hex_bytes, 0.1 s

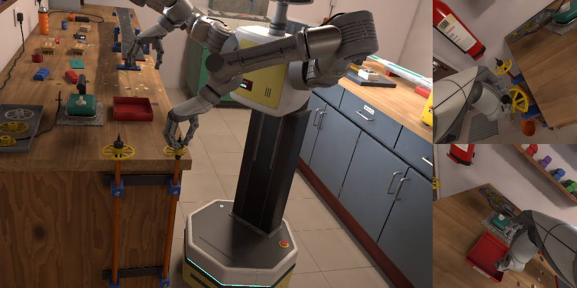R -197 393 1350, 0 100 0, -94 0 -33, 63, tips 12 11 134, 25 90 135, 6 91 135, -11 91 131. L -34 498 996, 0 100 1, 92 -1 39, 18, tips 16 -34 133, 25 -68 135, 6 -69 135, -11 -64 131. Base. Camera 1450, 6 44 89, 99 -14 0

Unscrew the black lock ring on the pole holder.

80080080080080080063F8008008008008008008008008008008008007FE7FB7FF8068015A7F858007ED7FA800800800800800800800800800800800800
